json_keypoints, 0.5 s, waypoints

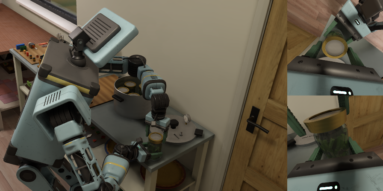R 472 -61 44, 91 37 -20, 38 -93 -1, 75. L 466 -62 122, 0 0 -100, -79 61 0, 83. Base. Camera 171 -1315 1082, 15 86 -49, 99 -13 7
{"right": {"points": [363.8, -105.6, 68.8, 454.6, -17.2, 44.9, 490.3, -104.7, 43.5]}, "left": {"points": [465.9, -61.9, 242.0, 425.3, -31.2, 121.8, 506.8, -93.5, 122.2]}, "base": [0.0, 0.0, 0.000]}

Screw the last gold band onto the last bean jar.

{"right": {"points": [363.2, -105.4, 69.5, 454.9, -19.2, 45.8, 488.8, -102.3, 44.5]}, "left": {"points": [465.8, -61.9, 242.4, 416.0, -72.7, 122.2, 516.5, -51.7, 122.6]}, "base": [-0.2, 0.1, 0.000]}
